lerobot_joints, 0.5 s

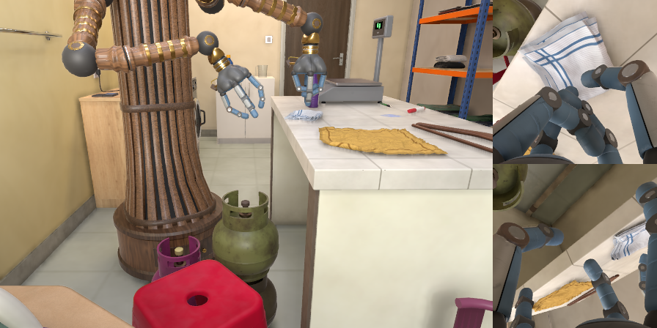R joints 22 56 -92 111 43 -68 22, 569 212 877, 24 51 -82, 32 76 57, 46, tips 0 -34 180, 106 0 182, 0 32 179, -117 0 178. L joints -29 92 109 110 -85 -71 -112, 596 441 893, 0 0 -100, -86 51 0, 12, tips 0 25 175, -26 0 111, 0 -7 177, 16 0 142. Torso joints 336. Camera 1688 -356 1072, -86 41 -31, 44 90 0
{"right_j1.pos": 22.1, "right_j2.pos": 55.6, "right_j3.pos": -92.0, "right_j4.pos": 111.4, "right_j5.pos": 43.3, "right_j6.pos": -68.1, "right_j7.pos": 21.8, "right_grip.pos": 23, "right_thumb_x.pos": 0.0, "right_thumb_y.pos": -33.7, "right_thumb_z.pos": 179.6, "right_index_x.pos": 106.3, "right_index_y.pos": 0.0, "right_index_z.pos": 181.6, "right_middle_x.pos": 0.1, "right_middle_y.pos": 31.6, "right_middle_z.pos": 179.2, "right_ring_x.pos": -117.3, "right_ring_y.pos": 0.2, "right_ring_z.pos": 177.6, "left_j1.pos": -28.7, "left_j2.pos": 91.9, "left_j3.pos": 109.3, "left_j4.pos": 109.8, "left_j5.pos": -84.8, "left_j6.pos": -71.0, "left_j7.pos": -112.4, "left_grip.pos": 6, "left_thumb_x.pos": 0.0, "left_thumb_y.pos": 24.5, "left_thumb_z.pos": 174.8, "left_index_x.pos": -26.2, "left_index_y.pos": 0.0, "left_index_z.pos": 110.7, "left_middle_x.pos": -0.4, "left_middle_y.pos": -7.0, "left_middle_z.pos": 177.2, "left_ring_x.pos": 16.3, "left_ring_y.pos": 0.0, "left_ring_z.pos": 142.3, "t1.pos": 336.5}

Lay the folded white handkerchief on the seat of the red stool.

{"right_j1.pos": 22.2, "right_j2.pos": 55.6, "right_j3.pos": -92.0, "right_j4.pos": 111.4, "right_j5.pos": 43.3, "right_j6.pos": -68.1, "right_j7.pos": 21.8, "right_grip.pos": 55, "right_thumb_x.pos": 0.0, "right_thumb_y.pos": -66.7, "right_thumb_z.pos": 178.8, "right_index_x.pos": 146.0, "right_index_y.pos": 0.0, "right_index_z.pos": 157.6, "right_middle_x.pos": 0.1, "right_middle_y.pos": 66.8, "right_middle_z.pos": 178.6, "right_ring_x.pos": -145.3, "right_ring_y.pos": 0.2, "right_ring_z.pos": 158.7, "left_j1.pos": -28.7, "left_j2.pos": 91.9, "left_j3.pos": 109.3, "left_j4.pos": 109.8, "left_j5.pos": -84.8, "left_j6.pos": -71.0, "left_j7.pos": -112.4, "left_grip.pos": 6, "left_thumb_x.pos": 0.0, "left_thumb_y.pos": 24.8, "left_thumb_z.pos": 175.0, "left_index_x.pos": -26.1, "left_index_y.pos": 0.0, "left_index_z.pos": 114.1, "left_middle_x.pos": -0.5, "left_middle_y.pos": -7.2, "left_middle_z.pos": 177.2, "left_ring_x.pos": 22.4, "left_ring_y.pos": 0.0, "left_ring_z.pos": 134.0, "t1.pos": 336.5}
